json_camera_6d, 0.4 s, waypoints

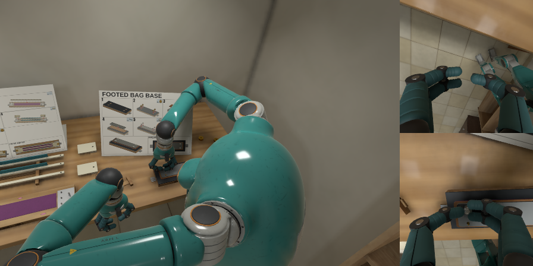R -164 162 1095, -14 74 66, 91 -16 38, 5, tips 0 -12 128, 12 10 130, -12 10 130. L -283 305 840, -14 73 66, 78 -33 53, 14, tips 0 16 129, 12 -15 131, -12 -15 131. Base. Camera 1700, 14 -74 -66
{"right": {"position": [-0.164, 0.162, 1.095], "rotation": [-0.389, -0.651, 0.652, 0.911, -0.165, 0.379], "gripper": 0.005, "thumb": [0.000, -0.012, 0.128], "index": [0.012, 0.010, 0.130], "middle": [-0.012, 0.010, 0.130]}, "left": {"position": [-0.283, 0.305, 0.840], "rotation": [-0.612, -0.590, 0.527, 0.779, -0.335, 0.530], "gripper": 0.014, "thumb": [0.000, 0.016, 0.129], "index": [0.012, -0.015, 0.131], "middle": [-0.012, -0.015, 0.131]}, "base": [0.000, 0.000, 0.000]}

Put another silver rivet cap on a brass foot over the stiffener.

{"right": {"position": [-0.164, 0.162, 1.095], "rotation": [-0.389, -0.650, 0.652, 0.911, -0.165, 0.379], "gripper": 0.012, "thumb": [0.000, -0.016, 0.129], "index": [0.012, 0.014, 0.130], "middle": [-0.012, 0.014, 0.130]}, "left": {"position": [-0.283, 0.305, 0.840], "rotation": [-0.612, -0.590, 0.527, 0.779, -0.335, 0.530], "gripper": 0.014, "thumb": [0.000, 0.016, 0.130], "index": [0.012, -0.015, 0.131], "middle": [-0.012, -0.015, 0.131]}, "base": [0.000, 0.000, 0.000]}
